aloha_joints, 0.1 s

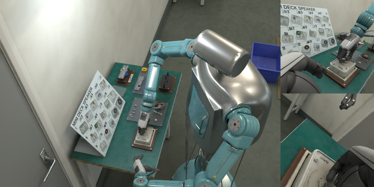R joints 43 55 -88 108 29 -29 28, 357 -173 848, 1 1 -100, 67 75 2, 2, tips 17 35 103, 18 60 105, 6 43 74. L joints 37 22 -37 66 94 -82 -29, 396 86 938, -64 -37 -67, -50 86 0, 96, tips 15 12 123, 21 -106 124, 4 -106 125. Torso joints 428. Base. Camera 556 856 2367, -12 -65 -75, -97 25 -6
[0.639, 0.387, -0.653, 1.159, 1.639, -1.423, -0.498, 1.00, 0.015, 0.012, 0.123, 0.021, -0.106, 0.124, 0.004, -0.106, 0.125, 0.755, 0.952, -1.533, 1.885, 0.508, -0.503, 0.491, 0.02, 0.017, 0.035, 0.103, 0.018, 0.060, 0.105, 0.006, 0.043, 0.074, 0.428, 0.000, 0.000, 0.000]

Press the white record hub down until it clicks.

[0.643, 0.386, -0.654, 1.157, 1.638, -1.424, -0.495, 1.00, 0.015, 0.012, 0.123, 0.021, -0.106, 0.124, 0.004, -0.106, 0.125, 0.737, 0.937, -1.542, 1.844, 0.499, -0.487, 0.488, 0.00, 0.019, 0.046, 0.100, 0.021, 0.051, 0.102, 0.006, 0.043, 0.071, 0.427, 0.000, 0.000, 0.000]
